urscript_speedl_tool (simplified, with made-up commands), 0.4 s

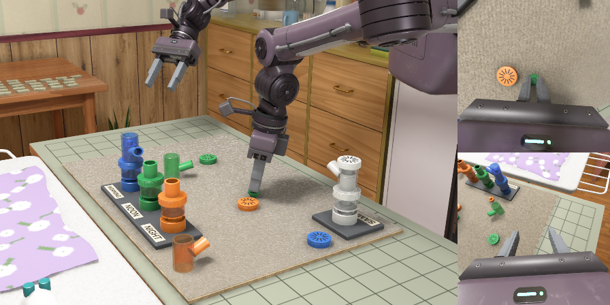R -162 347 1413, -36 71 -61, -86 0 51, 58. L 57 477 1106, -17 98 3, 19 0 98, 10. Base. Camera 1371, 0 35 94, 100 -1 0

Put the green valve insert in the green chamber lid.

right: speedl(in_tool([0.000, 0.000, 0.000, 0.00, 0.00, 0.00]), a=5)
right: rq_move(121)
left: speedl(in_tool([0.001, -0.001, -0.003, 0.00, -0.01, 0.00]), a=5)
left: rq_move(237)
set_base([0.000, 0.000, 0.000])
